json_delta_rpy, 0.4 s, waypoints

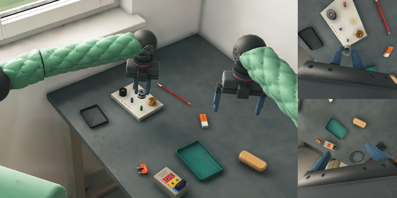R 617 -511 1125, 0 0 -100, 0 -100 0, 110. L 869 -219 941, -1 0 -100, 0 -100 0, 29. Camera -441 -291 2103, 74 3 -68, 7 -100 4

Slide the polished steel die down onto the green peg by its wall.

{"right": {"position": {"x": -0.1, "y": 0.0, "z": 0.1}, "rotation": {"roll": 0.0, "pitch": -0.1, "yaw": 0.0}}, "left": {"position": {"x": 6.0, "y": -1.5, "z": -0.9}, "rotation": {"roll": 0.0, "pitch": -0.3, "yaw": 0.0}, "grip": 0.00}}
